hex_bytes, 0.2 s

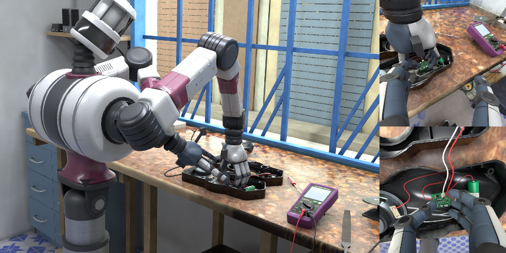R 165 588 1598, 2 100 -1, 69 -2 -72, 28, tips 0 -21 144, 23 20 146, 0 25 146, -23 18 145. L 99 512 1509, 79 57 20, 25 0 -97, 126, tips 0 76 145, 23 -74 147, 0 -74 147, -23 -74 147. Camera 1591, 1 23 97, 100 -2 0

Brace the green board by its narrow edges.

8008008008067F780EA998007CE80680083F80480081D80480081A804800800800800800800000800800800800800800800800800800800800
